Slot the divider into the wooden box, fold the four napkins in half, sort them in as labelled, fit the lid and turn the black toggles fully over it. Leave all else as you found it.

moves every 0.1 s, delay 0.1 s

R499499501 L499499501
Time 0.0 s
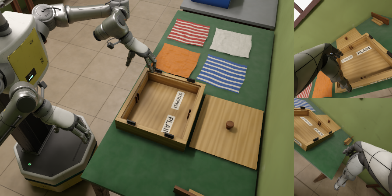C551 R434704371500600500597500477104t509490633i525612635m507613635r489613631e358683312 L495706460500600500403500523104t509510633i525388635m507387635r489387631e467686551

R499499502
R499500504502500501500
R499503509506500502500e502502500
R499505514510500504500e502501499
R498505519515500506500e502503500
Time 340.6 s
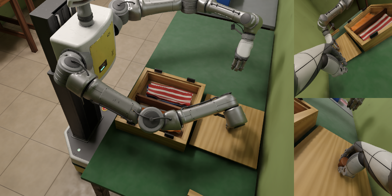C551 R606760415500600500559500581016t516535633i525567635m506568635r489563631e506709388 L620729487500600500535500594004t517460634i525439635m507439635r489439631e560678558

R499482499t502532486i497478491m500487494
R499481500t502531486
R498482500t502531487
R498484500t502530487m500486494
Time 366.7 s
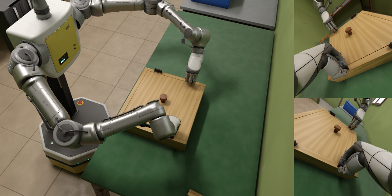C551 R527745394500600500547500588014t516533635i524559633m506567637r489573633e431706370 L561745480500600499527501596013t516467635i524442634m507434636r489428633e511685567

Rt499495499i500515502m500507499r500506499 Lt499505499i500484501m500492499r499493499
Ri501508501m500504499r500502499 Li501490500m500496499r499497499
Rt500499500i501502501r500499500 Li501497501r499500500
Rr500497500 Lr500502500
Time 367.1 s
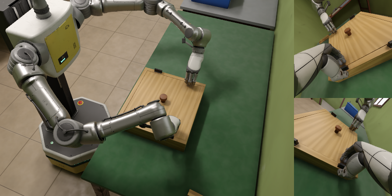C551 R527746394500600500546500589030t515527634i525574635m506574635r489578631e431705370 L561745480500600499528501596030t515473634i525426635m507426635r489421631e511684566

R499499501500498500500r500497500 L499499500501502500500r500503500
R499499501500496501500 L499500500501503500500r500503500
R501499500500494501500 L501500499501505500500r500503500
R503499500500493500500 L503500497501507500500
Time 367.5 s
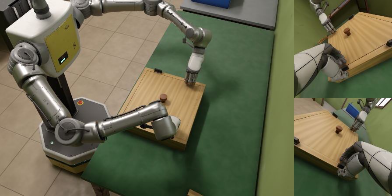C551 R527746394500600500543500590030t515527634i525573635m506574635r489575631e432705371 L561746480500600500531500595030t515473634i525427636m507426635r488424632e511685564

R507498500500495500500 L506500494500505500500
R510499499 L508499493500502500500
R510499499 L508499494
R508499500 L506499495
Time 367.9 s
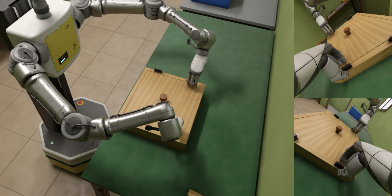C551 R531746394499600500537500593030t515527634i525573635m506574635r489575631e438703375 L565746477500600501537500593030t515473634i525427636m507426635r489426632e512686557

L503499497
hold
R498499500
hold
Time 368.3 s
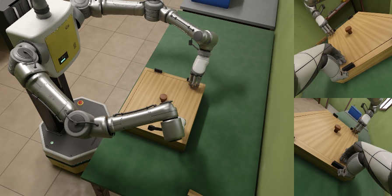C551 R533745393499600500538500593030t515527634i525573635m506574635r489575631e440702378 L566746476500600501537499593030t515473634i525427636m507426635r489426632e512686553

hold
R499499501 L498499500
R500499502501500499500 L497498499499500500500
R500499504502499499500 L497498498497500501500
R500499506503499499500 L496498496496500501500
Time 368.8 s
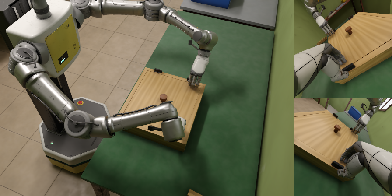C551 R533745394500600501537499593030t515527634i525573635m506574635r489575631e440702378 L566746475500600500537500593030t515473634i525427636m507426635r489426632e512686553

R500498506503500498500 L496498495496500501500
R500498506503500498500t500502500 L496498495497500501500t500498501
R500499505503500498500t501504499 L496499496497500501500t501495500
R500499504t501506499 L496499497t501493500
